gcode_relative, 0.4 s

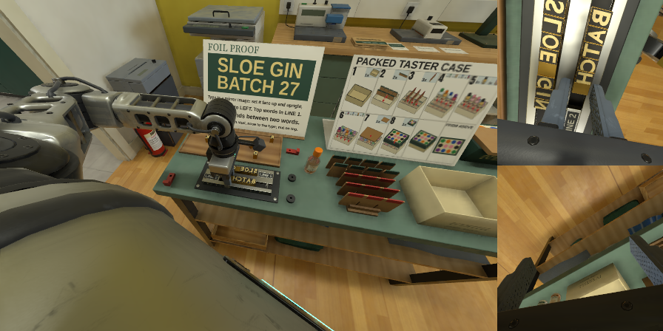R 286 -339 256, 0 0 -100, 0 100 0, 110. L 312 235 40, 0 0 -100, -94 -35 0, 25. Base. Head 31 52. Camera 104 39 453, 53 32 -79, 52 -85 0

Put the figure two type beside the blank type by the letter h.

T2 G91 G1 X23.4 Y27.5 Z24.9 A0.1 B-0.2 C-2.6 S24.5
